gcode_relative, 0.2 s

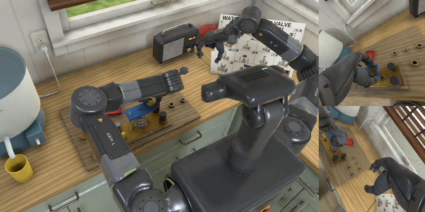R 458 -292 302, 0 -1 -100, 85 52 0, 52, tips 15 13 124, 24 80 125, 6 81 125, -10 40 66, -22 39 60. L 469 -39 151, 0 -1 -100, -94 -35 1, 33, tips 14 -23 124, 24 -71 125, 6 -71 125, -10 -40 66, -22 -39 59. Base. Camera -178 337 994, 55 -36 -75, -50 -87 5

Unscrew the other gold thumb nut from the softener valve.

T1 G91 G1 X0.2 Y0.3 Z0.0
T2 G91 G1 X0.1 Y0.4 Z0.4 A0.0 B-0.3 C-23.9 S29.3
T2 M100 (thumb) 1.3 -2.7 0.0
T2 M100 (index) 0.1 3.8 -0.1
T2 M100 (middle) 0.0 3.7 -0.1
